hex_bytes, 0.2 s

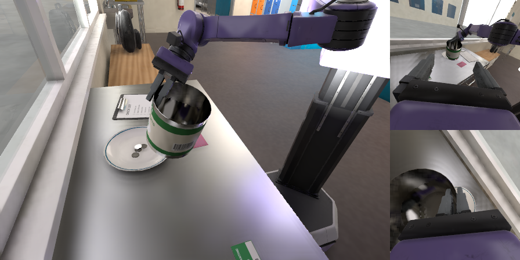R -93 259 468, -47 71 -53, -88 -42 21, 14. L 424 142 217, -89 7 45, 45 -5 89, 94. Camera 1257, 3 60 80, 100 -5 0

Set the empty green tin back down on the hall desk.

90B5F288896D8EC856FFF800800800800800800000
